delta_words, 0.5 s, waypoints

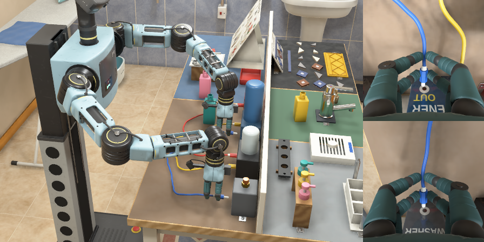R 104 1085 1286, -1 100 0, 16 0 99, 2, tips 18 -10 129, 19 8 129, -19 12 129, -19 -12 129. L 169 1083 1672, 0 100 0, 17 0 99, 2, tips 19 10 129, 19 -8 128, -19 -11 129, -19 13 130. Base. Camera 1136, 0 53 85, 100 0 0

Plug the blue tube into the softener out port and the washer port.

R right 19 down 2 near 1 tipright 2 close 2t500535473i500455452m500452451r500548451 L right 19 down 2 near 2 ccw 2 tipright 1 close 2t499466473i500544452m500547451r500452451 B500500500
